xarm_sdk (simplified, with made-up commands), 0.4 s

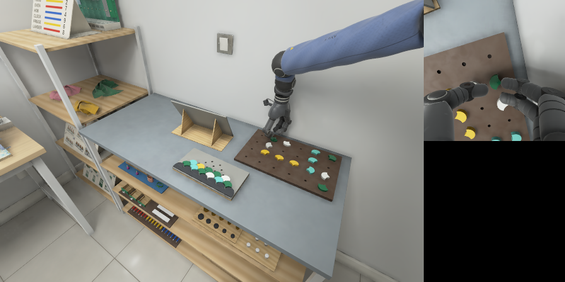R 953 -188 51, 3 -3 -100, 69 -72 4, 21, tips 0 -23 158, 15 21 160, -15 21 160. Camera 143 7 630, 78 10 -62, 13 -99 0
arm.set_servo_cartesian([953.1, -188.0, 51.4, 177.8, 0.1, 44.0])
arm.set_gripper_position(119)
arm.move_thumb(0.0, -22.5, 158.3)
arm.move_index(15.2, 21.4, 160.1)
arm.move_middle(-15.2, 21.1, 160.2)

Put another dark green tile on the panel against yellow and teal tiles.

arm.set_servo_cartesian([952.9, -189.0, 47.8, 177.9, 0.1, 44.0])
arm.set_gripper_position(120)
arm.move_thumb(0.0, -22.7, 158.4)
arm.move_index(15.2, 22.0, 160.0)
arm.move_middle(-15.2, 21.2, 160.1)
